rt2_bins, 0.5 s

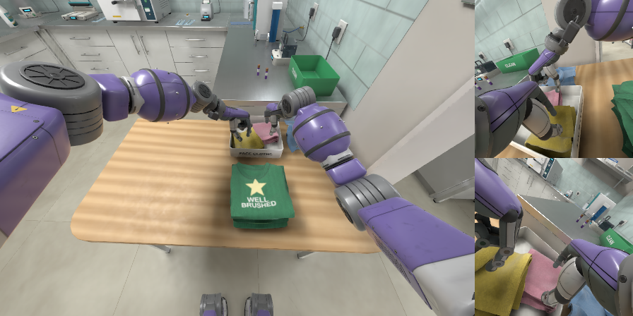R 672 -134 876, 8 3 -100, 99 15 8, 35, tips 15 12 125, 15 81 126, 6 43 74, -10 40 66. L 603 -27 886, -16 -25 -95, -55 82 -13, 10, tips 15 -29 124, 15 -64 125, 7 -44 74, -10 -40 66. Base. Head 0 52. Camera 161 0 1310, 62 0 -78, 0 -100 0

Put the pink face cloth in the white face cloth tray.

0 119 130 131 133 126 179 188 128 132 128 128 123 128 128 128 128 128 128 128 134 144 136 122 112 139 228 128 128 128 128 128 128 128 128 128 128 128 128 128 128 128 128 128
